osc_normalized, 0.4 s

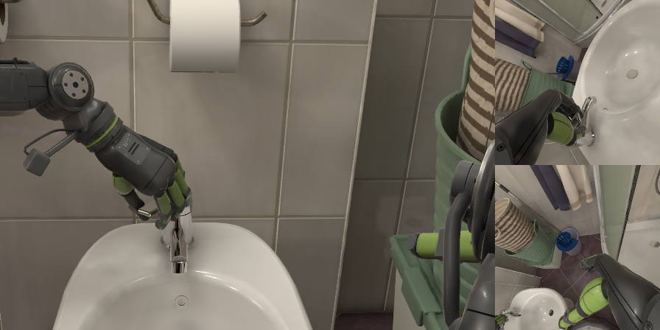R 447 -50 812, -19 78 -60, 90 -10 -42, 96, tips 15 -12 123, 21 106 124, 4 106 125, -13 107 122, -28 104 102. L 225 542 480, 18 29 -94, -86 51 0, 14, tips 15 -31 125, 21 -60 125, 4 -60 126, -12 -62 122, -27 -58 109. Camera 230 -445 1120, 11 87 -49, 99 -10 5

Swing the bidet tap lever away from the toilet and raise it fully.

[0.000, -0.001, 0.000, 0.000, 0.000, 0.000, -1.00, 0.000, 0.000, 0.000, 0.000, 0.000, 0.000, 0.000, 0.000, 0.000, 0.000, 0.000, 0.000, 0.000, 0.000, 0.000, 0.119, -0.047, 0.005, 0.008, 0.001, 0.405, 0.71, 0.000, 0.000, 0.000, 0.000, -0.020, 0.007, 0.000, -0.013, -0.001, 0.000, 0.000, 0.000, 0.000, -0.049, 0.004]
